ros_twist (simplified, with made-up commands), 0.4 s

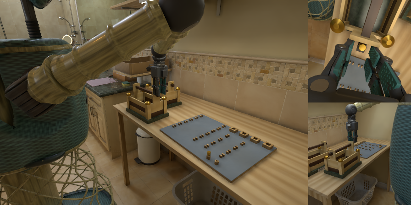R 590 37 189, -1 0 -100, 94 35 -1, 32. Base. Camera 283 -859 491, 27 89 -36, 95 -30 -3

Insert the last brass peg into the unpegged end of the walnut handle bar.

twist: {linear: {x: 0.001, y: -0.006, z: 0.050}, angular: {x: 0.00, y: 0.00, z: 0.00}}
gripper: {position: 0.032}
cmd_vel: {linear: {x: 0.000, y: 0.000}, angular: {z: 0.000}}
